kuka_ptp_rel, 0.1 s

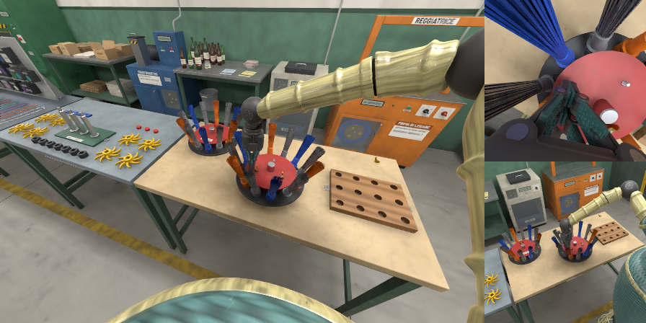R joints 120 9 59 99 119 63 59, 676 142 129, 0 0 -100, 27 -96 0, 0. Torso joints 621. Base. Camera 131 23 627, 72 21 -67, 28 -96 0

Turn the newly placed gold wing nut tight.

PTP_REL {A1 0.03, A2 0.02, A3 0.01, A4 0.07, A5 -0.02, A6 -0.03, A7 0.04}
GRIP(0.2)
